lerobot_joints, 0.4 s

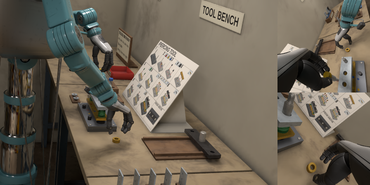R joints -5 53 -47 95 -8 -29 69, 302 -326 874, 0 0 -100, 100 9 0, 42, tips 15 18 124, 24 75 125, 7 76 125. L joints 35 12 -74 107 21 -70 26, 311 -88 1049, -1 0 -100, -57 82 1, 14, tips 15 -30 124, 24 -59 125, 6 -60 125. Torso joints 549. Base. Camera -370 -1679 1520, 46 83 -31, 89 -44 12
{"right_j1.pos": -5.0, "right_j2.pos": 53.3, "right_j3.pos": -46.7, "right_j4.pos": 95.4, "right_j5.pos": -8.2, "right_j6.pos": -29.1, "right_j7.pos": 68.5, "right_grip.pos": 44, "right_thumb_x.pos": 15.0, "right_thumb_y.pos": 18.2, "right_thumb_z.pos": 124.5, "right_index_x.pos": 23.7, "right_index_y.pos": 75.2, "right_index_z.pos": 125.3, "right_middle_x.pos": 6.9, "right_middle_y.pos": 75.5, "right_middle_z.pos": 125.3, "left_j1.pos": 34.6, "left_j2.pos": 11.8, "left_j3.pos": -73.8, "left_j4.pos": 106.6, "left_j5.pos": 21.3, "left_j6.pos": -69.6, "left_j7.pos": 26.1, "left_grip.pos": 15, "left_thumb_x.pos": 14.9, "left_thumb_y.pos": -30.1, "left_thumb_z.pos": 124.1, "left_index_x.pos": 24.0, "left_index_y.pos": -58.6, "left_index_z.pos": 124.8, "left_middle_x.pos": 6.4, "left_middle_y.pos": -59.9, "left_middle_z.pos": 125.5, "t1.pos": 549.1, "forward.pos": 0.0, "left.pos": 0.0, "turn_left.pos": 0.0}

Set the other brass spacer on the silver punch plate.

{"right_j1.pos": -3.4, "right_j2.pos": 47.1, "right_j3.pos": -47.1, "right_j4.pos": 87.3, "right_j5.pos": -10.8, "right_j6.pos": -26.1, "right_j7.pos": 67.5, "right_grip.pos": 37, "right_thumb_x.pos": 15.0, "right_thumb_y.pos": 23.2, "right_thumb_z.pos": 124.4, "right_index_x.pos": 23.7, "right_index_y.pos": 71.7, "right_index_z.pos": 125.3, "right_middle_x.pos": 5.9, "right_middle_y.pos": 71.5, "right_middle_z.pos": 125.3, "left_j1.pos": 33.3, "left_j2.pos": 10.9, "left_j3.pos": -76.8, "left_j4.pos": 98.6, "left_j5.pos": 19.7, "left_j6.pos": -63.6, "left_j7.pos": 25.6, "left_grip.pos": 0, "left_thumb_x.pos": 15.3, "left_thumb_y.pos": -42.1, "left_thumb_z.pos": 120.9, "left_index_x.pos": 23.1, "left_index_y.pos": -54.4, "left_index_z.pos": 123.8, "left_middle_x.pos": 6.0, "left_middle_y.pos": -52.0, "left_middle_z.pos": 122.3, "t1.pos": 549.4, "forward.pos": 0.0, "left.pos": 0.0, "turn_left.pos": 0.0}
